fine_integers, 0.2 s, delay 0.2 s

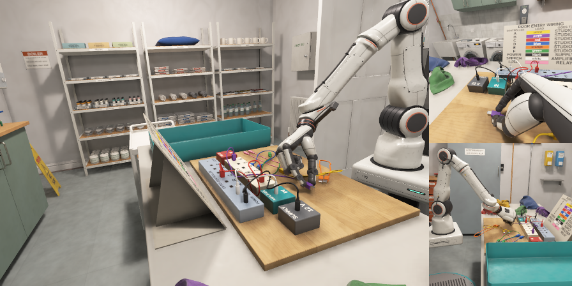R 544 -76 55, 25 57 -78, 94 -35 4, 0, tips 22 50 176, 23 80 178, 9 62 95, -14 58 85, -30 58 76. Base. Camera 1134 312 388, -53 -80 -29, -82 57 -6
54413,-7634,5469,-21928,-15428,-7947,23,2168,4977,17622,2267,8047,17804,915,6213,9519,-1377,5806,8456,-3026,5820,7599,0,0,0

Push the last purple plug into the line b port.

54337,-7653,6850,-21915,-15453,-7942,0,2272,5770,17442,2355,7290,17546,919,6311,8991,-1414,6050,8001,-3054,5962,7199,-8,-11,-4
